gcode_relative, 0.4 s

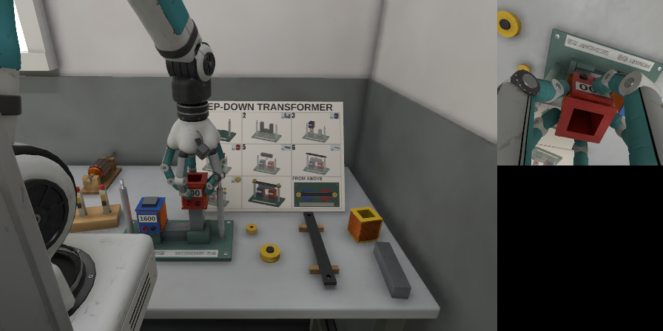R 421 -126 153, 1 2 -100, 60 80 2, 54, tips 0 -33 145, 34 -11 146, 22 29 146, -20 30 146, -30 -10 145. Base. Camera -178 -231 486, 90 -1 -43, 0 -100 1

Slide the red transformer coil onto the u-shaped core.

G91 G1 X-0.3 Y-0.1 Z-4.6 A0.0 B0.0 C0.0 S39.3
M100 (thumb) 0.0 -1.0 0.1
M100 (ring) -0.3 0.9 1.0
